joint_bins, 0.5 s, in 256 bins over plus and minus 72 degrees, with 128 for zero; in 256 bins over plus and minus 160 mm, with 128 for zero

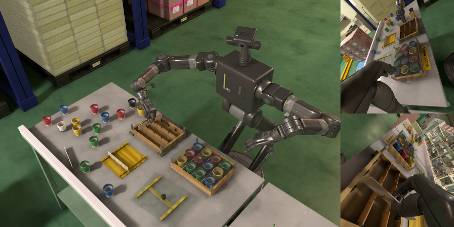R joints 66 60 -60 89 113 -71 -75, 491 -269 939, 21 9 -97, -4 100 8, 0, tips 15 41 124, 24 55 126, 6 54 125, -10 43 56, -22 42 51. L joints -12 92 41 103 123 -87 -40, 352 399 1118, 0 1 -100, -50 87 0, 96, tips 15 12 123, 21 -106 124, 4 -106 125, -13 -107 122, -28 -104 102. Torso joints 284. Base. Camera 1293 935 2265, -47 -58 -66, -76 65 -4

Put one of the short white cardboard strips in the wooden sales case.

127 127 128 126 130 125 121 0 128 128 128 128 128 128 128 128 128 128 128 128 128 128 128 128 128 128 128 128 128 128 255 128 128 128 128 128 128 128 128 128 128 128 128 128 128 128 128 128 128 128
